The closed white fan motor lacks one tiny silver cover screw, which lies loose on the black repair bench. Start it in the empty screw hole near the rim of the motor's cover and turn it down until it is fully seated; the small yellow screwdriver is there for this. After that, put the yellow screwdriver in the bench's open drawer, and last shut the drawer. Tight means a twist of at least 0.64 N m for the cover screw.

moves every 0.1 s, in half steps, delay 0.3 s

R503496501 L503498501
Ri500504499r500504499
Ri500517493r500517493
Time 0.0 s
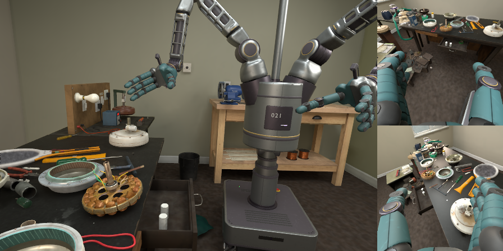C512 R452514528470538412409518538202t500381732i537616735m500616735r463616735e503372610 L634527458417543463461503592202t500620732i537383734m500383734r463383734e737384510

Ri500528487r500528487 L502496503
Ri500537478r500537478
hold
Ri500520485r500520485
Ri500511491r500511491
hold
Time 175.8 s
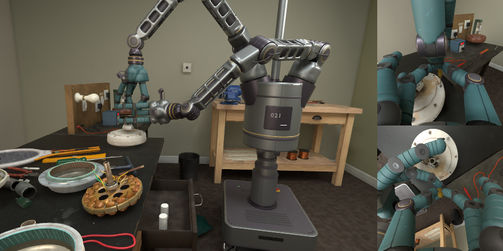C512 R428543559500600500419500559008t500480731i537624732m500517734r463625732e510378561 L431550560420515557559507580008t500518731i537376732m500481734r463376732e585467529

L498500508
R506500499499502498500
Lm500535483
hold
R507500496500504500500
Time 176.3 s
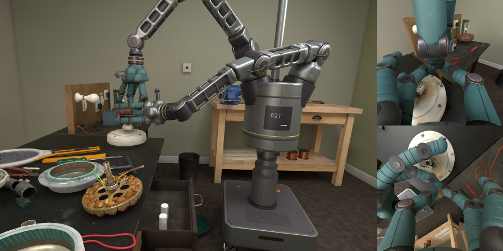C512 R428543559499600500426499568008t500480730i537624732m500517734r463625732e510378560 L431550559427515566568507573008t500519731i537376732m500482733r463376732e583477535

R507500496500510500500 L499500505498504501500
R507500496499516498500t500523490m500458477 L499500505498506501500
R506500499499520498500 L499500505498506501500
R506500499499522498500 L500500507500506500500
R506500499500520500500 L501498509
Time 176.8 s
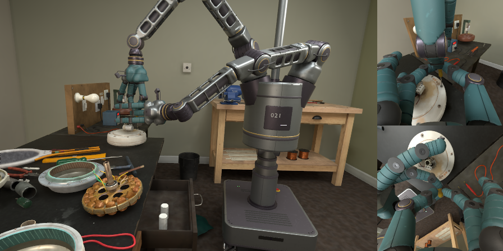C512 R428543559500600500430500571008t500480730i537624732m500517734r463625732e510378559 L431550559428515567569508572008t500519731i537376732m500483733r463376732e583480536

R506500499500518500500 L503498510499502503500m500536482
R508500498
R508500498499506498500
R509500499 L503498510
hold
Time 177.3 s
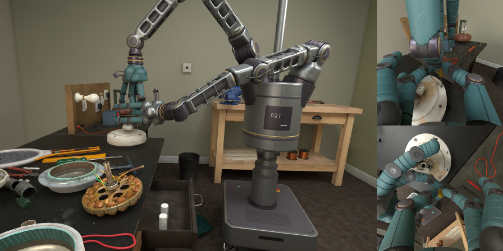C512 R427543559499600500441499581008t500480731i537624732m500517734r463625732e511379557 L430550559430515570571507570008t500520731i537376732m500483732r463376732e584488539

R508500498500500500500t500521491i500499500m500460478r500499500 L502498508t500477490m500529487
R510500497500490500500t500516494i500499501m500467484 L499498503498494501500t500491497m500512496
R511498498499480498500t500512496m500473487 L501498506498488501500t500501500m500500501e490424478
R511498498499472498500t500509497m500477490 L506496510498484501500m500499500
R509498499499470498500t500508498m500480491 L505496513497486499500t500500499m500497500
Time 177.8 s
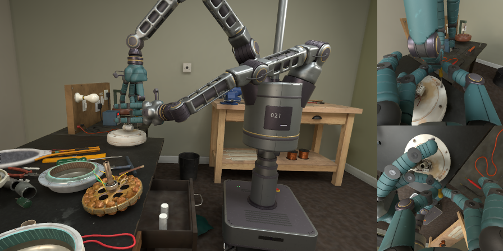C512 R427543559499600500439499579008t500480731i537624732m500517734r463623732e511379558 L430550559429514569570508571009t500521732i537376732m500484732r463376732e584486538

R504498500500474500500t500507498m500481492 L504494511499490498500t500501499
R503500501500486500500t500507498m500483493 Lt500506500i500495498m500495500r500495498
R503500501i500500499 Lt500510500i500479489m500489501r500480489
Rt500507498m500484494 Li500478488m500488501r500473485
R503500501500500500500t500506498m500485494 L508492498498500501500i500478487m500493501r500474484
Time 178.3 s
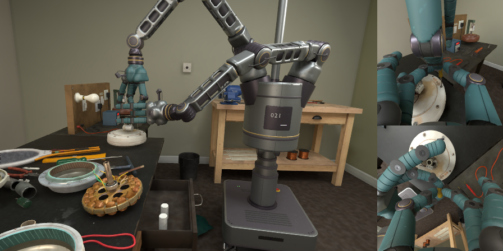C512 R428543559500600500423500564010t500478732i537624733m500516734r463623732e510378561 L430551560421514560561508579017t500524731i537375732m500479733r463375732e583468532

Ri500501500 L518488492498496501500i500480485m500499501r500479485
R504496502 L529482483500492500500i500483487r500487489
R504484502 L540476474502490499500i500488490r500492493
R503470501t500505498m500487494 L549474469499488498500r500496496
R503458501t500504499m500492497 L551470465500488500500i500497498
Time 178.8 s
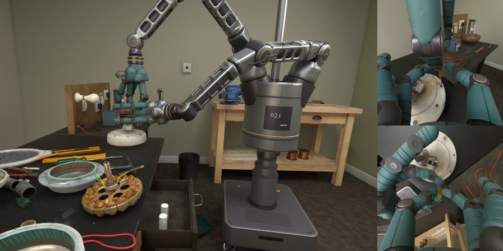C512 R428543559500600500423500564010t500478732i537624732m500516734r463623732e510378561 L433549558419515557559509580034t500532732i537343712m500470734r463341711e585462528

R504462502t500503499i500504498m500494498r500505498 L551470468500488500500r500498499
R501476502i500508496r500509496 L542476473500492500500
R501492502i500509495r500510496 L528482481500496500500i500500499
Ri500508496r500508496 Li500497497
Ri500506497r500505497 L503496498
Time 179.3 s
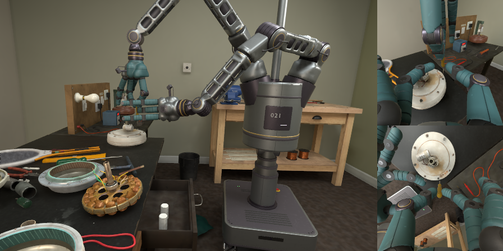C512 R428536559500600500423500564011t500477732i537626732m500516734r463626731e513374563 L444544550413515547548509587034t500532732i537337708m500470734r463336706e595446515

Ri500504498r500504498 L502496503500502500500i500496496
Li500495495
Li500495495
Ri500494503r500494503
Rr500495502
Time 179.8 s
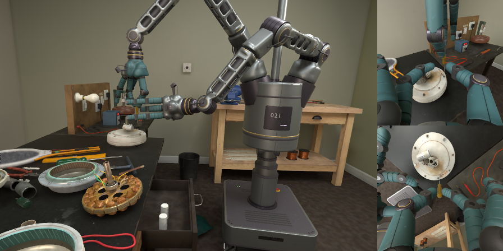C512 R428536559500600500423500564011t500477732i537636726m500517734r463637726e513374562 L446543548413515546548508588034t500532732i537340710m500470734r463336707e596444514

Ri500494503r500494503 Li500494494
Ri500494503r500494503
Ri500494503r500494503
Ri500494503r500494503 Li500494494
Ri500494503r500494503
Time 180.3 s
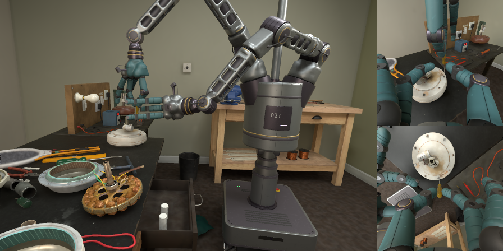C512 R428536559500600500423500564011t500477732i537630729m500517734r463632729e513374562 L446543548413515546548508587034t500532732i537340710m500470734r463336707e596444514

Ri500494503r500494503
Ri500494503r500494503
Ri500494503r500494503
hold
hold
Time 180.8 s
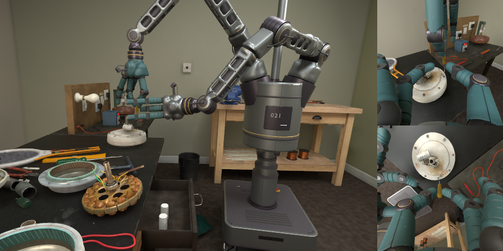C512 R428536559500600500423500564011t500477732i537621734m500517734r463622734e513374562 L446542548413515546548508587034t500532732i537340710m500470734r463336707e596444514

R504480502 L524488490500496500500
R504466502 L550478478500494500500
R504450500 L575466465500490500500
R507446496 L586464461500490500500
R514450485498502504500e522482498 L593466457502490499500
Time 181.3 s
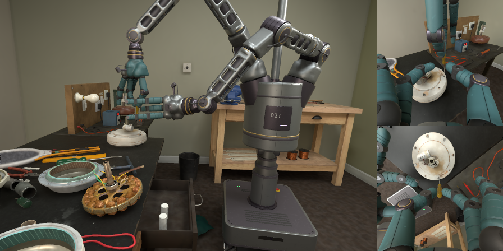C512 R428533559500600500423500563011t500477732i537617736m500517734r463618736e514372563 L450541546411515544545508589034t500532732i537340710m500470734r463336707e599441511

R522460471497506506500e530478496 L595470456502490499500
R533472453497508506500 L598476454502490499500
R540482442496508509500 L600480453501490497500e559458470
R547494433495510512500 L600486453502490496500e558460473
R551500428494512513500 L599486456502490496500e559464474
